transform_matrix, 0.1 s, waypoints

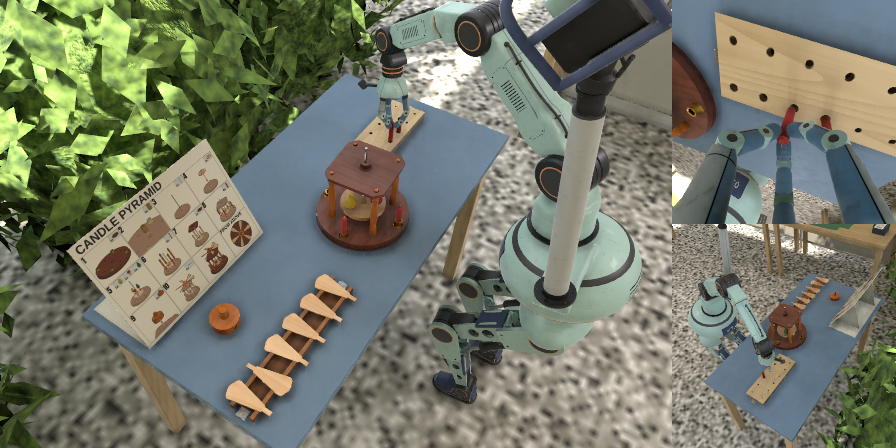R 491 -156 92, -19 19 -96, -28 -95 -13, 9, tips 0 -12 146, 11 6 146, -11 6 146. Base. Camera -79 1065 1186, 34 -55 -76, -84 -54 1
matrix: 0.943 -0.276 -0.185 0.491 -0.241 -0.952 0.189 -0.156 -0.229 -0.134 -0.964 0.092; gripper: 0.009; thumb: 0.000 -0.012 0.146; index: 0.011 0.006 0.146; middle: -0.011 0.006 0.146
base: 0.000 0.000 0.000

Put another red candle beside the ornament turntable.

matrix: 0.942 -0.276 -0.189 0.491 -0.240 -0.951 0.196 -0.156 -0.234 -0.139 -0.962 0.097; gripper: 0.000; thumb: 0.000 0.000 0.140; index: -0.004 -0.003 0.137; middle: 0.005 -0.003 0.137
